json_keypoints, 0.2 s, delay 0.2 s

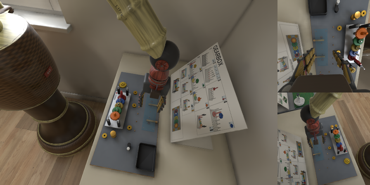R 722 -123 96, 0 0 -100, -100 8 0, 70. Base. Camera 661 -419 606, 0 57 -82, 99 8 6
{"arm": {"points": [722.1, -123.5, 215.9, 766.9, -126.6, 95.9, 677.1, -119.5, 95.9]}, "base": [0.0, 0.0, 0.000]}

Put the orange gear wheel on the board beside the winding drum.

{"arm": {"points": [650.4, -149.7, 239.1, 669.8, -150.9, 118.9, 629.1, -147.6, 119.3]}, "base": [0.2, 0.0, 0.000]}
